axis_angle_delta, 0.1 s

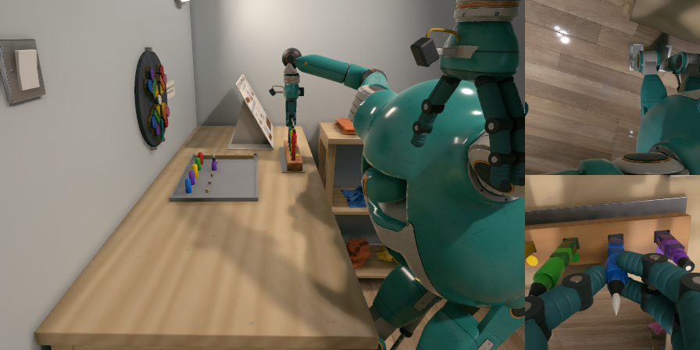R 128 -677 131, -1 2 -100, -29 -96 -2, 6, tips 0 -12 145, 12 11 146, -12 11 147. L 242 285 310, 0 0 -100, 0 -100 0, 126, tips 0 75 145, 12 -74 147, -12 -74 147. Base. Camera 580 645 441, -23 -91 -35, -97 25 0

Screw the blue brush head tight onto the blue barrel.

right position: 0.1 0.0 0.0; rotation: -0.01 0.00 -1.00 28.0; gripper: 0.0; thumb: 0.0 1.4 -0.6; index: 0.0 -1.1 -0.5; middle: 0.0 -1.3 -0.5
left position: 0.0 0.0 0.0
base: 0.0 0.0 0.0
